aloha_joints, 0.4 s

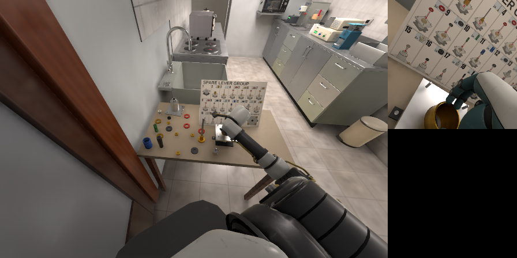R joints 0 46 112 16 -80 53, 435 -470 114, 0 -3 -100, 78 -62 2, 37, tips 15 20 124, 24 73 125, 6 72 125, -10 40 66, -22 39 60. Torso joints 333. Base. Head -29 46. Camera 82 -43 672, 58 -33 -74, -48 -88 2
[0.000, 0.797, 1.957, 0.277, -1.405, 0.926, 0.39, 0.015, 0.020, 0.124, 0.024, 0.073, 0.125, 0.006, 0.072, 0.125, -0.010, 0.040, 0.066, -0.022, 0.039, 0.060, 0.333, 0.000, 0.000, 0.000, -0.499, 0.800]

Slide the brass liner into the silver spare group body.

[-0.008, 0.715, 1.881, 0.213, -1.335, 0.884, 0.39, 0.016, 0.021, 0.125, 0.024, 0.073, 0.125, 0.006, 0.073, 0.125, -0.010, 0.040, 0.066, -0.021, 0.039, 0.060, 0.333, 0.000, 0.000, 0.000, -0.498, 0.800]
